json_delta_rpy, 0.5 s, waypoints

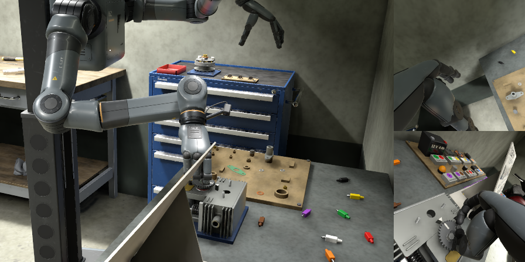R 468 -509 90, 4 -5 -100, 15 -99 5, 1, tips 17 33 108, 25 56 108, 6 45 64, -13 42 57. L 606 -12 363, 0 0 -100, -100 0 0, 96, tips 17 13 122, 29 -106 123, 6 -107 125, -18 -107 121. Base. Camera 523 -1417 522, -7 95 -32, 99 9 4

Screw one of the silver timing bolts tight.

{"right": {"position": {"x": 2.5, "y": -0.7, "z": 0.3}, "rotation": {"roll": 0.1, "pitch": 0.3, "yaw": 42.3}, "grip": 0.04, "thumb": {"thumb_x": 1.0, "thumb_y": -1.6, "thumb_z": -1.0}, "index": {"index_x": 0.5, "index_y": 3.0, "index_z": 0.0}, "middle": {"middle_x": 0.0, "middle_y": 0.1, "middle_z": 0.0}, "ring": {"ring_x": 0.1, "ring_y": 0.4, "ring_z": -0.3}}, "left": {"position": {"x": -0.4, "y": -0.5, "z": 0.2}}}
